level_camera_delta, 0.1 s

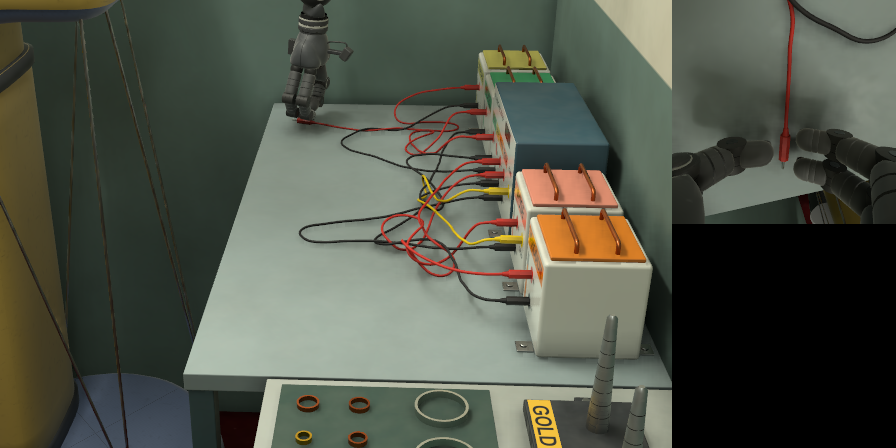R -59 660 1931, -7 100 1, -37 -1 -93, 19, tips 0 -21 158, 15 20 160, -15 20 160. Base. Camera 682, 0 43 90, 100 0 0

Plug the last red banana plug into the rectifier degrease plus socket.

R504520498500500499499t500499500i500500500m500501500
